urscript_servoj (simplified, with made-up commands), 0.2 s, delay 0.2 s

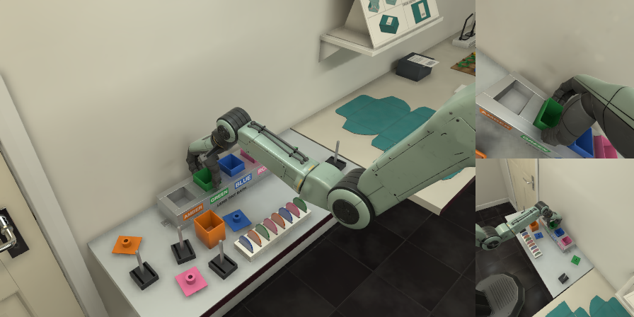R joints -2 23 79 -5 -66 6, 740 27 87, 0 -1 -100, 100 -7 0, 65, tips 20 14 149, 31 97 150, 8 97 150, -13 52 68. Torso joints 775. Base. Camera 34 570 843, 57 -54 -62, -71 -70 -4
servoj([-0.0349, 0.4064, 1.3781, -0.0791, -1.1456, 0.1067])
rq_move(112)
set_thumb([0.020, 0.014, 0.149])
set_index([0.031, 0.097, 0.150])
set_middle([0.008, 0.097, 0.150])
set_ring([-0.013, 0.052, 0.068])
set_torso([0.775])
set_base([0.000, 0.000, 0.0000])

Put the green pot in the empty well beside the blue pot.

servoj([-0.0348, 0.4088, 1.4035, -0.0781, -1.1732, 0.1042])
rq_move(94)
set_thumb([0.020, 0.009, 0.149])
set_index([0.031, 0.103, 0.150])
set_middle([0.008, 0.103, 0.150])
set_ring([-0.013, 0.051, 0.070])
set_base([0.000, 0.000, 0.0001])
